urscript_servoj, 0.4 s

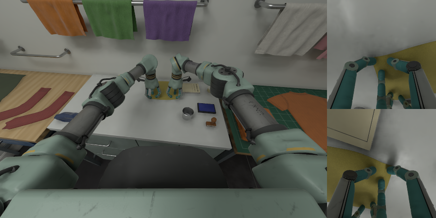R joints 85 5 -103 42 -111 92 23, 645 -78 434, 0 0 -100, -97 23 0, 29, tips 0 -22 146, 19 12 146, -20 11 146. L joints 74 3 -66 41 99 -112 -97, 644 70 434, 0 -1 -100, 97 22 -1, 29, tips 0 23 146, 19 -11 146, -20 -11 147. Torso joints 347. Base. Head 0 52. Camera 102 0 973, 62 0 -79, 0 -100 0
servoj([1.4832, 0.0815, -1.7984, 0.7282, -1.9326, 1.6053, 0.3977]) # right
rq_move(203) # right
set_thumb([0.000, -0.022, 0.146]) # right
set_index([0.019, 0.012, 0.146]) # right
set_middle([-0.020, 0.011, 0.146]) # right
servoj([1.2857, 0.0487, -1.1514, 0.7095, 1.7271, -1.9463, -1.6911]) # left
rq_move(202) # left
set_thumb([0.000, 0.023, 0.146]) # left
set_index([0.019, -0.011, 0.146]) # left
set_middle([-0.020, -0.011, 0.147]) # left
set_torso([0.347])
set_base([0.000, 0.000, 0.0000])
set_head([-0.0023, 0.9019])

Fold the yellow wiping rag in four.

servoj([1.4790, 0.0786, -1.7983, 0.7224, -1.9315, 1.6041, 0.3955]) # right
rq_move(216) # right
set_thumb([0.000, -0.019, 0.146]) # right
set_index([0.016, 0.009, 0.146]) # right
set_middle([-0.016, 0.009, 0.146]) # right
servoj([1.2831, 0.0473, -1.1515, 0.7021, 1.7227, -1.9395, -1.6988]) # left
rq_move(219) # left
set_thumb([0.000, 0.018, 0.147]) # left
set_index([0.015, -0.009, 0.146]) # left
set_middle([-0.016, -0.009, 0.147]) # left
